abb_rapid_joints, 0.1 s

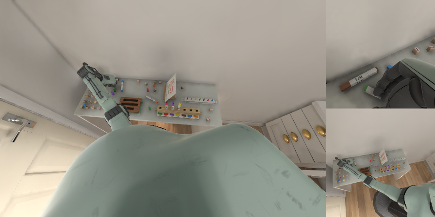R joints -7 45 58 -24 -89 106, 828 18 40, 37 26 -89, -3 -96 -29, 21, tips 19 36 149, 31 76 150, 8 76 150, -13 48 79. Torso joints 628. Base. Head -33 62. Camera 83 -35 739, 39 -25 -88, -54 -84 0
MoveAbsJ [-6.9,45.1,58.3,-23.6,-89.0,105.7], vmax, fine, tool0;
g_MoveTo 21.2;
Set_thumb [19.3,35.7,149.0];
Set_index [31.1,76.5,150.0];
Set_middle [7.7,75.6,149.5];
Set_ring [-13.2,48.2,79.4];
Set_torso [627.7];
Set_base [0.0,0.0,0.0];
Set_head [-33.0,62.1];

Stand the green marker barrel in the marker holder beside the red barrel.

MoveAbsJ [-6.9,45.1,58.9,-23.5,-89.7,105.4], vmax, fine, tool0;
g_MoveTo 23.7;
Set_thumb [19.2,35.1,148.8];
Set_middle [8.6,81.9,151.3];
Set_ring [-13.2,48.2,79.5];
